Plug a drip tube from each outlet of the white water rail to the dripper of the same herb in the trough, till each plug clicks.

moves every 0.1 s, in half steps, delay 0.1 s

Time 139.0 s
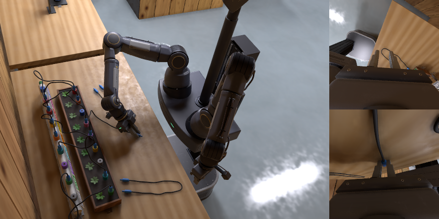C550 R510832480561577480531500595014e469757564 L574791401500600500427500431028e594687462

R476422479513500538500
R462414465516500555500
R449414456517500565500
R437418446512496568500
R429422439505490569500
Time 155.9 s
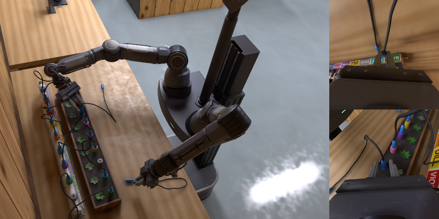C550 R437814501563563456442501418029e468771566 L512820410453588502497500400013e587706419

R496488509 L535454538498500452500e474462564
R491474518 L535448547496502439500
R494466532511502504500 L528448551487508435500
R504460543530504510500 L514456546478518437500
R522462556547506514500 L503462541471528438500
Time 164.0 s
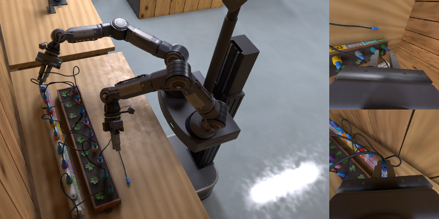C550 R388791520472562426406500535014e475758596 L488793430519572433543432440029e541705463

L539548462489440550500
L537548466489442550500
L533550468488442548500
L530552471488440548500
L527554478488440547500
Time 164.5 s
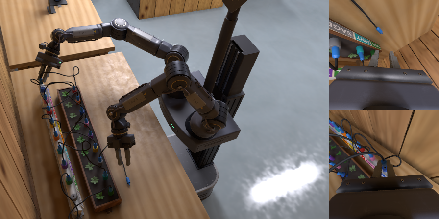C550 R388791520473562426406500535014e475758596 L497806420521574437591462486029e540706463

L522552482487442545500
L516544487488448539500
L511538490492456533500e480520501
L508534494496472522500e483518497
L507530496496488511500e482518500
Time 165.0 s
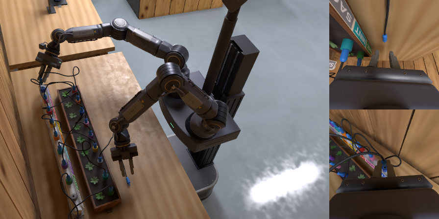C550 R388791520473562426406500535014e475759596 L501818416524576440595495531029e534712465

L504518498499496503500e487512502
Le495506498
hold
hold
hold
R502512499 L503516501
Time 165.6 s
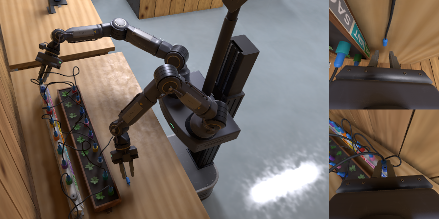C550 R388791520473562426406500535014e475759596 L502823416524577440593500537029e532714465

R501524497 L503532501
R501528497 L502538499
R502520499 L502534499499500503500
R504520500 L504526498
R504522500502500499500 L502516499500500500500
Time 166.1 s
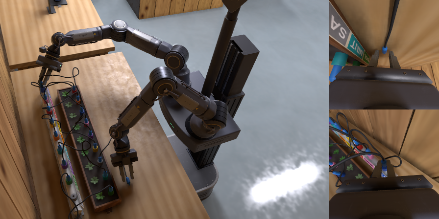C550 R387796520473562426406500535014e475762596 L502830416523577440593500537029e527719466

R504528503505500497500 L502506499
R504536503509500496500 L502502499500500500471
R504544504512500496500
R504544504511500495500
hold
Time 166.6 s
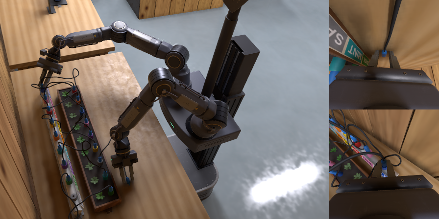C550 R387799520472563427406499535014e474763596 L502832416523576440593501537029e526721466

hold
R504532504507500496500
R504518503504500498500
R503504501501500497500
R503494501499498498500
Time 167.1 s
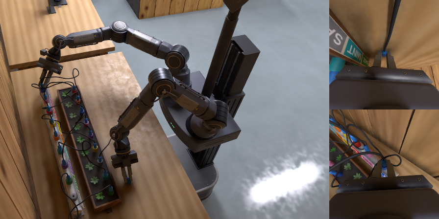C550 R387799520472562427407499535014e474763596 L502832416524576440593500537013e526721466

R504492498
hold
hold
R502496499500500500516 L500478500504500503500
R502498499 L498454496510500506500
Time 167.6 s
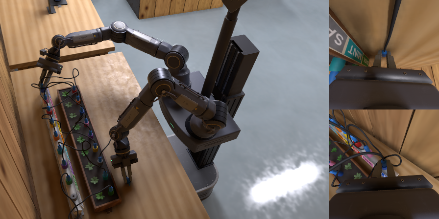C550 R387799520473563427406500535014e474763596 L502832416524576440593500537013e526721466

R503498501 L491432491526500512500
L484422486542500517500
R505496502 L473414478555498524500
R507492505 L463410471562496534500
R510480520 L456416466560492544500
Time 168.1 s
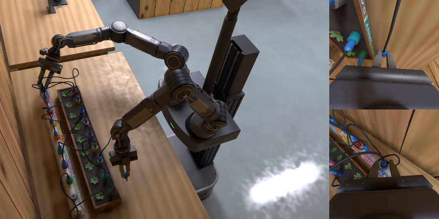C550 R387799520473563427406500535030e474763596 L497814413513593465593501538013e545706449

R515468535 L450424462556484550500
R522454552 L447432462552478550500
R525444563 L444436459553474547500
R531434572502500499500 L442446460556470544500
R539428577505500497511e539444543 L438454457556468541500
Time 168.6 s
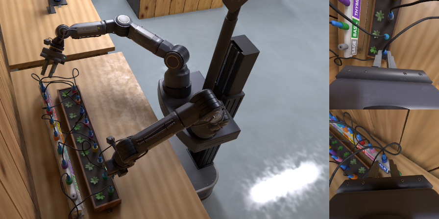C550 R392789531473563427406500535030e480757605 L483794403472595515581515556013e564706427

R555434582519500493500 L436462456557466538500
R570448581530500489528 L432468454555462533500
R584470579538500487500 L419478442538450523500
R596490579541500484515 L408490437522438513500
R601506581541500484500 L420510448510438506500
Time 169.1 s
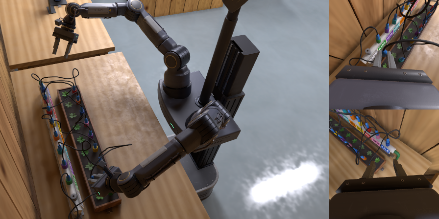C550 R408775552477578442406499535058e494738615 L464784390435566537552503586013e562720413

R598518579541498484500 L445528465503444501500
R583530568539498485500 L468538480499460498500
R564542551536500487500 L485538492497476499500
R538544530524500490500 L495526498
R519538515513500496500 L501510502500496500500
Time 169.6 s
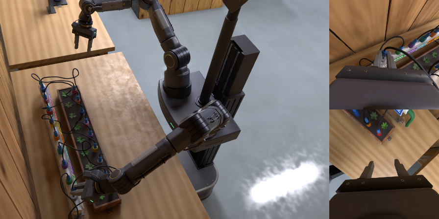C550 R429779570489595471406500535060e509723618 L450789381423563511513499599013e556722415

R508524507
hold
hold
hold
hold
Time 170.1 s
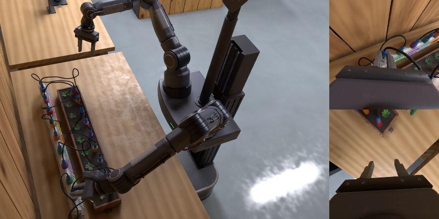C550 R433786573492597479406500535060e509723618 L450791381423563508510500600013e556722415

L501510502
L501522502e498516487
L500524500
L502520499
L503520501
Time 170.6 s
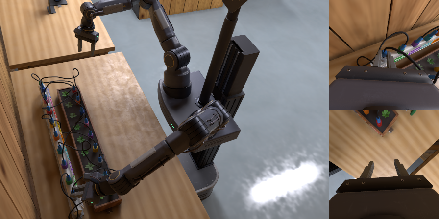C550 R433786573492597479406500535060e509723618 L450795381423563508510500600013e556724413

L503522501501500497500
L504532500
L504540500500500491500
L507548501499500489500
L507552501498502487500
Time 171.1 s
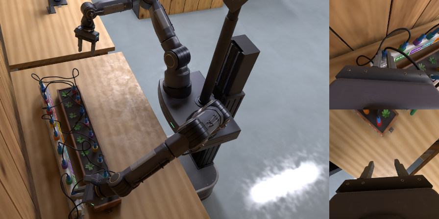C550 R433786573492597479406500535060e508723618 L450799381423563508510500600013e555726412

L509548500501502488500
hold
R500498496 L506536499503500492500
L504522500502500495500
L503508501501500497500
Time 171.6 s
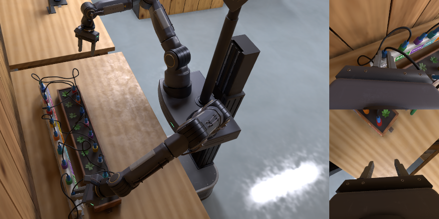C550 R433786573492597479406500535060e508723618 L450799381423563508510500600013e555727412

L503498501502500499500
L503496501
L503496501500500500500
hold
hold
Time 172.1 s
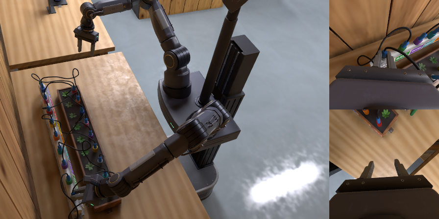C550 R433786573492597479406500535060e509723618 L450799381423563508510500600013e555726412

L503498501500500500516
L503500501
hold
L504498500
L506496499
L509492500
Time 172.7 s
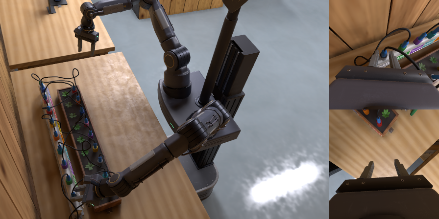C550 R433786573492597479406500535060e509723618 L450799381423563508510500600029e555726412

L521480498
L540468495
L560452495
L573440495
L583426492
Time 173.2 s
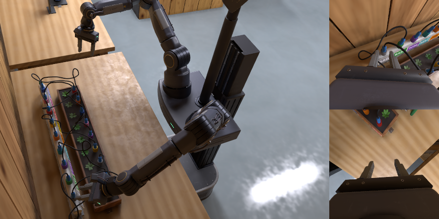C550 R433786573492597479406500535060e509723618 L458792380423563508510500600029e562720413

L588420492502502499516
L594420491
L599428488500500500530
L609448486
L614474486
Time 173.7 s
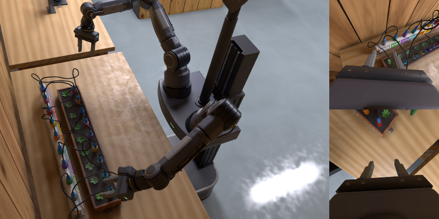C550 R433786573492597479406500535060e509723618 L482772377423563508510500599052e582705421

L598506486
L572532491
L542544495
L519538497
L509524500
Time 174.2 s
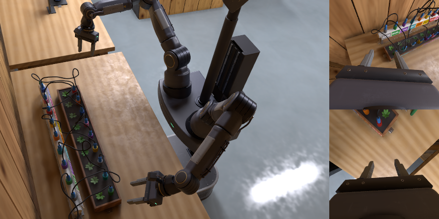C550 R433786573492597479406500535060e508723618 L504774374423563508510499599059e592701425

hold
hold
hold
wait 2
L500498500
hold
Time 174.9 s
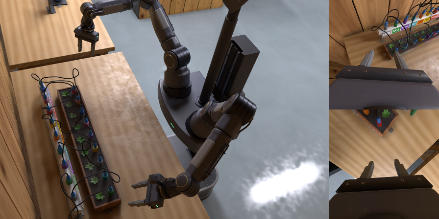C550 R433786573492597479406500535060e508723618 L505778374423563508510499599059e592702424

L501500502
hold
hold
hold
hold
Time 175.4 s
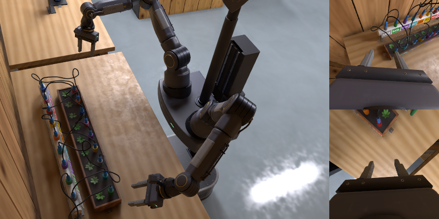C550 R433786573492597479406500535060e508723618 L505778374423563508510499599059e592702424

hold
hold
hold
hold
hold
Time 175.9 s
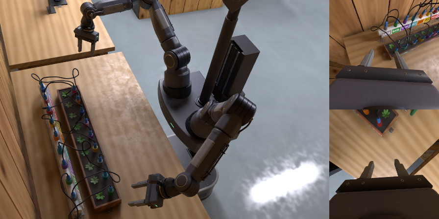C550 R433786573492597479406500535060e508723618 L505778374423563508510499599059e592702424

done
